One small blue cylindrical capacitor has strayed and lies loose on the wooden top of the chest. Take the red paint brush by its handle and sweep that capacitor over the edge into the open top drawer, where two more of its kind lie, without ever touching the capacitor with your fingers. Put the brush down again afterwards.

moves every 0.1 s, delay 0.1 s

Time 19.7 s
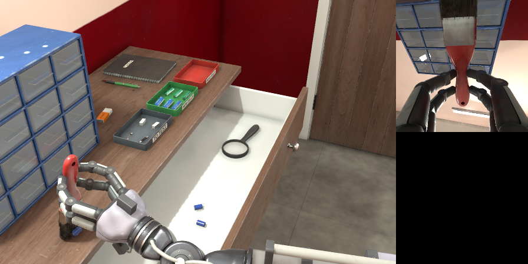C535 R444629396419474553446499416015t518484646i518515646m482520646r482481646e518644359

R520499487
R520500487
R519500487
R518500487
R513500491
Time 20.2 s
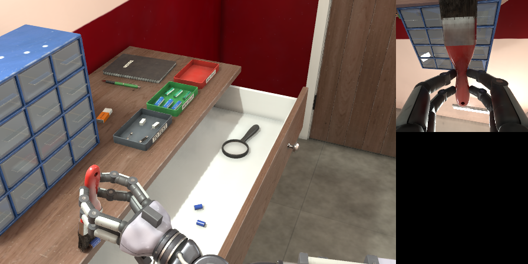C535 R455629389419474553446499416015t518484646i518515646m482520646r482481646e529644353

R509500495i500472486r500533483
hold
hold
hold
hold
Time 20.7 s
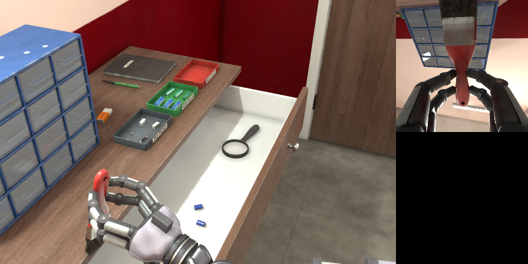C535 R458629387419474553446499416015t518484646i518515646m482520646r482481646e533644350

hold
hold
hold
hold
R500498500
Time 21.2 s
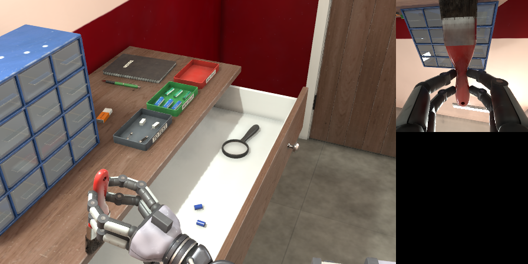C535 R458629387419474553446499416015t518484646i518515646m482520646r482481646e533644351

R500494499e500495500
R500488500e500489500
R500483500e500483500
R500477500e500479500
R500473500e500477500
